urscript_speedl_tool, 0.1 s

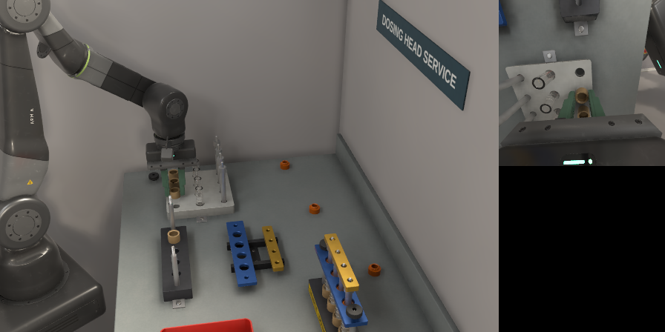R -192 769 1182, 0 100 0, -99 0 -15, 24. Camera 809, -1 51 86, 100 2 0

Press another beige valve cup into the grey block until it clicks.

speedl(in_tool([0.000, 0.000, 0.000, 0.00, 0.00, 0.00]), a=5)
rq_move(255)
